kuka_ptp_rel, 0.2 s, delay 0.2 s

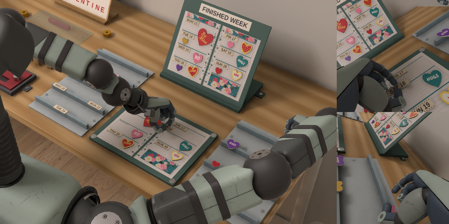R joints 113 47 41 47 29 -65 -80, 585 -391 29, -20 33 -92, 84 54 1, 13, tips 14 22 90, 14 58 91, 5 36 63, -8 34 56. L joints 120 7 64 104 42 14 7, 496 -98 24, -4 -37 -93, -99 14 -1, 3, tips 15 -26 91, 16 -47 92, 6 -37 58, -8 -35 51. Torso joints 548. Base. Camera -338 -545 1011, 63 34 -70, 47 -88 0

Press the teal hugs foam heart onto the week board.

R: PTP_REL {A1 -0.50, A2 -0.62, A3 -0.49, A4 -1.14, A5 -0.76, A6 -0.91, A7 -0.03}
R: GRIP(12.7)
L: PTP_REL {A1 -0.10, A2 -0.08, A3 -0.07, A4 -0.20, A5 -0.09, A6 -0.04, A7 -0.11}
L: GRIP(0.1)
